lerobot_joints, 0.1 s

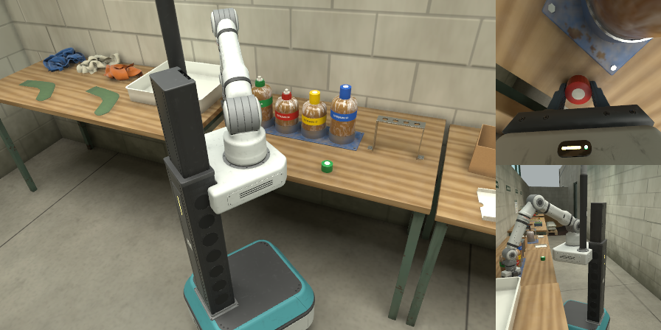R joints -69 57 94 -1 28 80, 266 529 17, 1 0 -100, -19 -98 0, 44. Torso joints 530. Base. Camera -424 -978 966, 36 72 -60, 87 -49 -8
{"j1.pos": -68.8, "j2.pos": 56.8, "j3.pos": 94.5, "j4.pos": -0.5, "j5.pos": 28.5, "j6.pos": 80.2, "grip.pos": 40, "t1.pos": 529.6, "forward.pos": 0.0, "left.pos": 0.0, "turn_left.pos": 0.0}

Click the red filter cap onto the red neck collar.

{"j1.pos": -68.7, "j2.pos": 52.1, "j3.pos": 96.2, "j4.pos": -0.5, "j5.pos": 31.4, "j6.pos": 80.1, "grip.pos": 31, "t1.pos": 529.7, "forward.pos": 0.1, "left.pos": 0.0, "turn_left.pos": 0.0}
